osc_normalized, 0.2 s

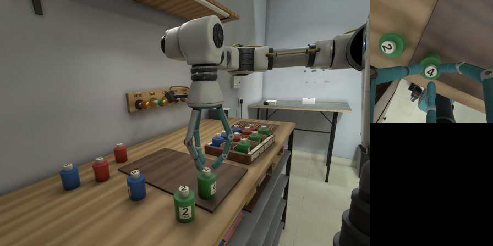R 349 259 96, 0 0 -100, -1 -100 0, 29, tips 0 -22 199, 18 10 199, -17 10 200. Base. Camera 104 604 303, 65 -72 -23, -75 -66 -5

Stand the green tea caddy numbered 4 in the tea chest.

[-0.002, -0.004, -0.053, 0.000, 0.000, 0.000, 0.76, 0.000, 0.010, 0.000, -0.012, -0.006, 0.000, 0.021, -0.004, 0.000, 0.000, 0.000, 0.000]
